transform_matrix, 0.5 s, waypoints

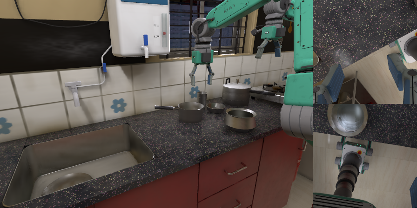R 389 -48 1218, 1 0 -100, 0 -100 0, 116. L 432 293 1131, -1 0 -100, -27 -96 1, 62. Camera -175 766 1286, 87 -37 -31, -40 -91 -3
right matrix: 1.000 0.000 0.006 0.389 0.000 -1.000 0.003 -0.048 0.006 -0.003 -1.000 1.218; gripper: 0.116
left matrix: 0.963 -0.270 -0.011 0.432 -0.270 -0.963 -0.002 0.293 -0.010 0.005 -1.000 1.131; gripper: 0.062

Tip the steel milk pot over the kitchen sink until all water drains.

right matrix: 1.000 -0.001 -0.001 0.357 -0.001 -1.000 -0.001 -0.095 -0.001 0.001 -1.000 1.233
left matrix: 0.898 -0.439 -0.018 0.458 -0.440 -0.898 -0.020 0.178 -0.007 0.026 -1.000 1.089
